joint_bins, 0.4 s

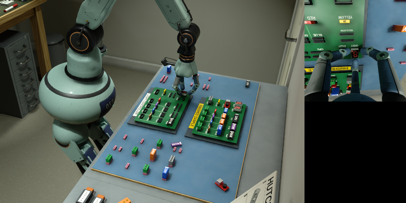R joints -6 18 121 4 34 -58, 381 53 914, -3 5 -100, 50 87 3, 30, tips 0 -23 146, 20 11 147, -20 11 146. Torso joints 269. Base. Camera 677 -1129 1684, -29 78 -56, 94 35 1

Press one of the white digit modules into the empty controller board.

122 122 130 108 129 151 24 128 133 128 123 125 128 133 125 128 128 128 128 128
